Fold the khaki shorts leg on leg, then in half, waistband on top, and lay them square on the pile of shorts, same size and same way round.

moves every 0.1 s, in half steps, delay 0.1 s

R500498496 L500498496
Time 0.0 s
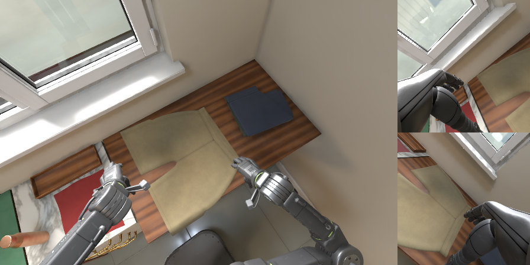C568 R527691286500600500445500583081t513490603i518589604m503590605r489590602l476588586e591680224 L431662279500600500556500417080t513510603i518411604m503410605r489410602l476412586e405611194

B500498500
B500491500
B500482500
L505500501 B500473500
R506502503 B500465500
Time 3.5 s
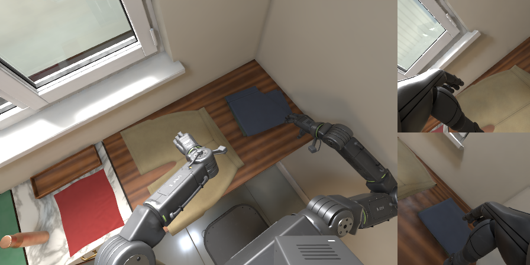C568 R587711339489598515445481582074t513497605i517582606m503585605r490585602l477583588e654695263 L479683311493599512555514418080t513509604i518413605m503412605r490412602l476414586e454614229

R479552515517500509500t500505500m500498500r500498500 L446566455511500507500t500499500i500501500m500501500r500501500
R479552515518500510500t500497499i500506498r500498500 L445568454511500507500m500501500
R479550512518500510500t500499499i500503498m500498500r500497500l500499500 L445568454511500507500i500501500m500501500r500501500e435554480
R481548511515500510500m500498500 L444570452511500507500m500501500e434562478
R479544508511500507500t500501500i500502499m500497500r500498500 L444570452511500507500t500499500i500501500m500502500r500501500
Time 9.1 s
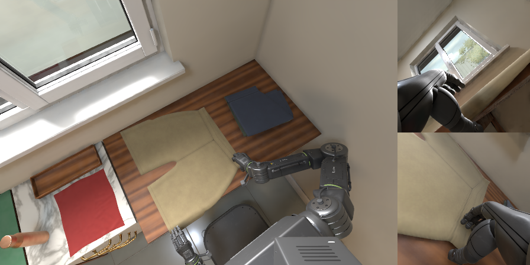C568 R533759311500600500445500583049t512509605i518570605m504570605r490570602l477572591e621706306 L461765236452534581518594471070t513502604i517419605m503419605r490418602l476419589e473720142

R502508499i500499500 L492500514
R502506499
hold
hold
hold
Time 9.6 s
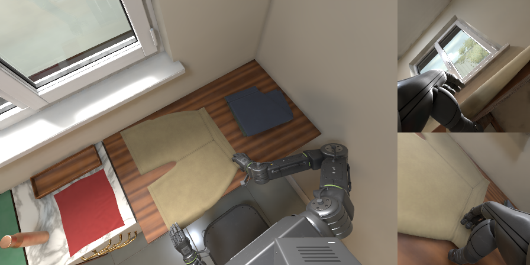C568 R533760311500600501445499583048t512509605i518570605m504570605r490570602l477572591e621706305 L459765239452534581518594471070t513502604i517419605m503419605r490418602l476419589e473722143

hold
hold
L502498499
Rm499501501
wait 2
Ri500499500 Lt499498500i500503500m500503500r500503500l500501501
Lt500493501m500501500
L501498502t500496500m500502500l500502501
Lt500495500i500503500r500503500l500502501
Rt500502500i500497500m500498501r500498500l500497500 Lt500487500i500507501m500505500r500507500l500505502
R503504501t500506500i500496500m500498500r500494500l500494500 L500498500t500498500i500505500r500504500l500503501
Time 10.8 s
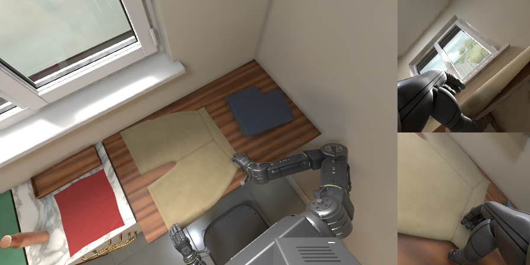C568 R533760311500600501444499583048t512509605i517570605m503570605r490570602l477572591e621707305 L459764239452534581518594471060t513496604i517423605m503421605r490422602l476422591e473722143

Rt500502500i500498500r500498500l500498500 L500496500t500495500i500503500m500502500r500505500l500505501
Rt500507499i500495500m500497500r500496500l500496500 Lt500505500m500502500r499500500l501500500
R502504499t500501500i500497500r500499500l500499500 Lt500501500i500502500m500503500r500502500l500500499
R500504500t500503500m500499500r500497500l500497500 Lt500498500i500501500m500501500r500504500l500502499
R501504502t501510499i500493500m500497500r500497500l500497500 L502498499t500489499i500504500m500501500
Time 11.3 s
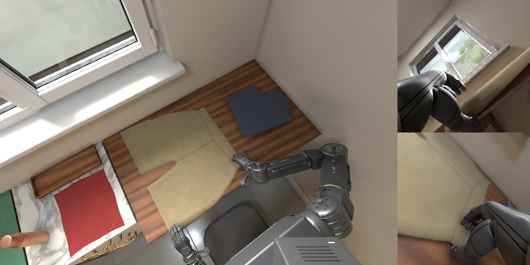C568 R533760312500600501444499583041t513515604i518568605m503568605r490565602l477566592e621706305 L459764239452534581518594471052t513492605i517428605m504427605r489428602l477427592e473721143

R499504503t500501500i500495500m500496500r500499500l500499500 Lt500498500m500505500
R499504503t501510498i500493499r500498500l500498500 L502498496t500494500i500505500m500504500r500504500l500503500
R499504503t502523493i500485498m500493499r500497500l500497500 L502498496t501483497i500511499m500507499r500505500l500504500
R499504503t504534485i499479495m500489497 L502496496t500498500i500504500m500503500l500504500
R499504503t503528487i499480495m500489498r499496500l500496500 Li500501500m500505500
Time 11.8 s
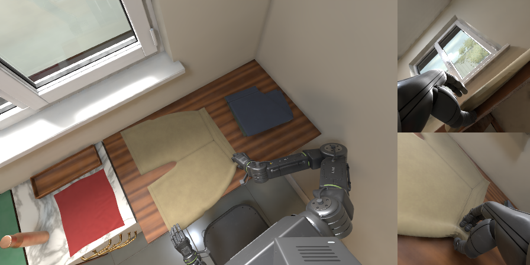C568 R533760312500600501445499583015t514533601i518560605m503561604r490561602l477562592e621707306 L460764239452534581518594471029t513478603i517438605m504433605r490435602l477433592e473721143

R499504503t501514494i500485496m500492499r499494500l500495500 Lt500499500i500502500m500501500r500505500l500505500
R499502503t500505499i500489497r500494500l500494500 L502498496t501485497i500508499m500503500
R499502503t499503500i500490498m500497500r500494500l500495500 Lt500498500i500504500m500504500r500504500l500504500
R498502504t499501501r500495500l500496500 L502496496t499503501r500502500
R499504505t499503500m500497500l500497500 Lt499504502i500502501m500504501r500504500l500504500
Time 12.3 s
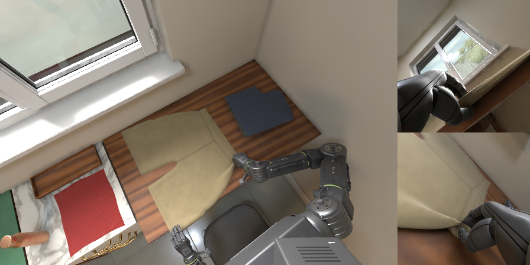C568 R532760313500600501445499583000t516544597i517554604m503552603r489553602l476555592e620707306 L460763238452534581518594471022t513475603i517442605m504438605r490440602l477439592e473721142

R499504505t499504499i500489497r500497500l501497500 Lm500504500l500503500
R499504505t500507497i500487496m500496499 L502498499t500496500i500505500m500505500r500505500l500505500
R497504506t501515492i499483494m500494498 L503498498m500505500l500503500
Rt501516491i499482493m500494498l500499500 Lt500495500i500504500m500505500r500505500l500505500
R497504506t501517490i499481492m501494497r500499500 L502498499m500505500r500503500l500503500
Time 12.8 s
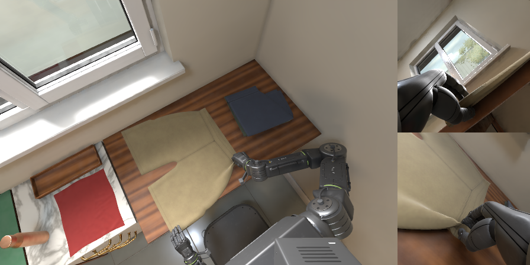C568 R532760314500600501444499583000t515544598i517554605m503550603r489550602l477552592e620707306 L460763238452534581518594471016t513475605i517447605m504445605r490446602l477444592e473720142

Ri500480492m501493498l500498500 L502496499t501490497i500506498m500503499r500506500l500506500
R497504506r500499500 L501496497t502476490i500515495m500507498r500506500l500506500
Lt504466481i499520491m500510496
R499504505t502517490m500493497r500499500 L502498496i499517492
R499504505i500479492 Lr500502500l500502500
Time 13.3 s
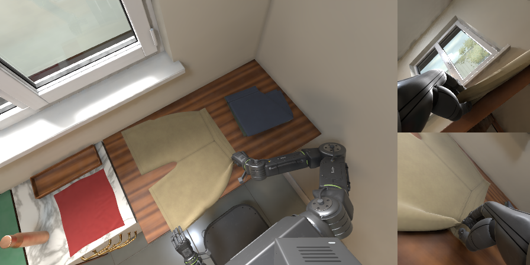C568 R531760315500600500444500583000t515545598i516554605m504550604r489548602l477549592e619707306 L460762238452534581518594471000t514465602i519452605m504451604r490454602l477452592e472720141

Lt503472483i498519491m500508496r500502500
Rt502517489r500499500l500499500
Rm501493497 Lt505472483i500520491r500502500l500501500
Li500521491l500501500
Lm501509497
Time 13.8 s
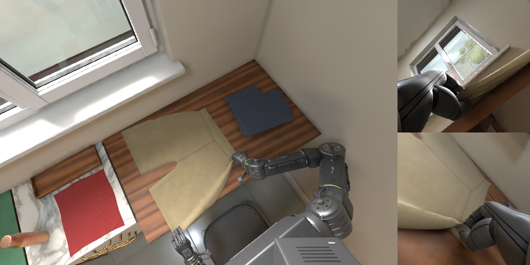C568 R531760315500600500444499583000t514545598i514555605m503549604r489547602l477549592e619707306 L461762237452534581518594471000t513464602i517452605m503451604r489455603l476454592e473720141

Lt504471482m501509496r500502499l500501500
Li499521490
Ri503478491 Lm501509496l500501500
Li499522490r500502500
hold
Rt501518489 Lt505470482
Rm500494497 Lm501509496l501501500
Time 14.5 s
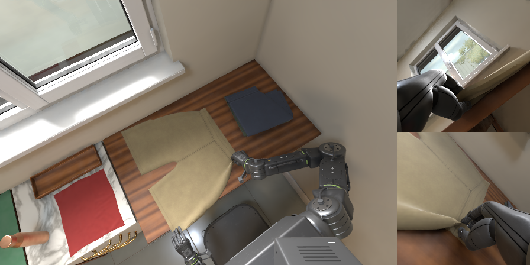C568 R531760315500600501445499583000t517545598i519554605m504548604r489547602l477548592e619707306 L461762237452534581518594471000t513464603i517452606m503452605r489457603l476456592e472720141

Rr500499500
R499502498i497478491m500494497l500499500 L498494501497500499500t504469481i499523489m501510495r500502499
R498498501 L496484505495500499500l500501500
R498492504i499477491 L493474511492500495500
R499488505 L492464514491500493500
R497482506 L491460517489500493500
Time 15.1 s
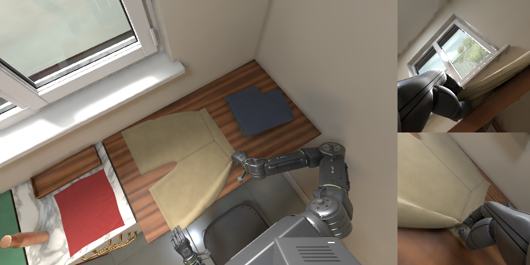C568 R531759315500600500445500583000t515546598i515555606m503547603r489546602l477548592e619707307 L460760238453537580519593468000t513464603i517452606m503453605r489458602l477457592e472718140

R497480506 L488456519487500494500
R495478508t502518488 L485456523487500494500
R493478509 L484454524486500492500e490480487
R493478511 L482452529485500490500e493482488
R492478514 L480450533485500490500
